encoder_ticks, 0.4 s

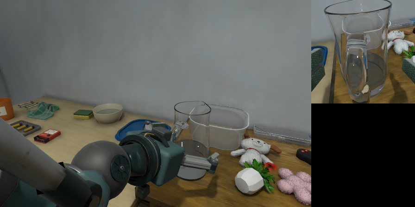R joints 0 10 154 -25 23 33, 756 -47 1007, 92 -16 -36, -21 -97 -10, 162. Torso joints 74. Camera 326 -159 1297, 84 41 -36, 43 -90 -1
2044,2163,3795,1761,2314,2425,162,74

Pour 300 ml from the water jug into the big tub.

2044,2194,3836,1716,2282,2471,162,74
